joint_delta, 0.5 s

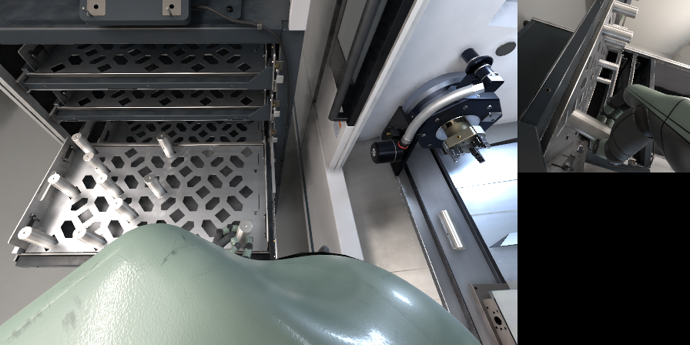R joints -129 -46 134 -79 -73 17, 200 244 119, 90 30 -33, -27 95 13, 32, tips 21 31 148, 31 81 150, 9 81 150, -13 52 68. Torso joints 658. Base. Head 45 57. Camera 80 50 811, 38 38 -84, 71 -71 0

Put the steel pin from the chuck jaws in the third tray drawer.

R546492494495547506485t498528491i497487497m499489495r500500500 B500500500
